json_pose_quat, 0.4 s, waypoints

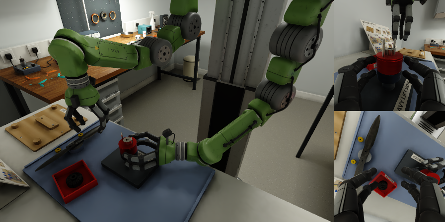R 503 -277 153, 0 0 -100, -51 86 1, 54, tips 18 -35 147, 18 35 147, -18 35 147, -18 -35 146. L 466 -146 85, 51 -86 0, -86 -51 0, 64, tips 18 40 147, 18 -40 147, -18 -40 147, -18 41 147. Base. Camera 784 212 549, -69 -46 -56, -56 83 0
{"right": {"position": [0.503, -0.277, 0.153], "rotation": [0.000, 0.265, -0.964, -0.003], "gripper": 0.054, "thumb": [0.018, -0.035, 0.147], "index": [0.018, 0.035, 0.147], "middle": [-0.018, 0.035, 0.147], "ring": [-0.018, -0.035, 0.146]}, "left": {"position": [0.466, -0.146, 0.085], "rotation": [0.349, 0.617, -0.348, 0.613], "gripper": 0.064, "thumb": [0.018, 0.040, 0.147], "index": [0.018, -0.040, 0.147], "middle": [-0.018, -0.040, 0.147], "ring": [-0.018, 0.041, 0.147]}, "base": [0.000, 0.000, 0.000]}

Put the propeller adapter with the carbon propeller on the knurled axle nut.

{"right": {"position": [0.523, -0.378, 0.081], "rotation": [0.000, 0.021, -1.000, 0.000], "gripper": 0.055, "middle": [-0.018, 0.036, 0.147], "ring": [-0.018, -0.035, 0.147]}, "left": {"position": [0.466, -0.147, 0.085], "thumb": [0.019, 0.040, 0.147], "index": [0.018, -0.041, 0.146], "middle": [-0.018, -0.039, 0.147], "ring": [-0.018, 0.040, 0.147]}}
